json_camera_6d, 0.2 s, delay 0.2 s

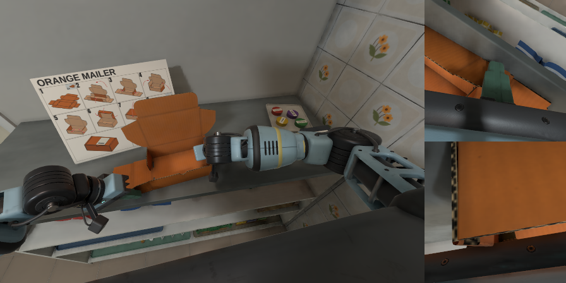R -21 31 618, -18 5 98, -96 22 -19, 9. L -232 162 488, 39 33 86, -84 51 18, 0. Base. Head -12 48. Camera 505, 0 -67 -75
{"right": {"position": [-0.021, 0.031, 0.618], "rotation": [0.226, 0.974, -0.006, -0.957, 0.221, -0.188], "gripper": 0.009}, "left": {"position": [-0.232, 0.162, 0.488], "rotation": [0.381, 0.791, -0.478, -0.839, 0.513, 0.180], "gripper": 0.000}, "base": [0.000, 0.000, 0.000], "head": [-0.207, 0.843]}

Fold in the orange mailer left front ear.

{"right": {"position": [-0.021, 0.033, 0.623], "rotation": [0.221, 0.975, 0.016, -0.958, 0.220, -0.184], "gripper": 0.000}, "left": {"position": [-0.240, 0.133, 0.515], "rotation": [0.357, 0.774, -0.523, -0.846, 0.505, 0.170], "gripper": 0.000}, "base": [0.000, 0.000, 0.000], "head": [-0.206, 0.843]}
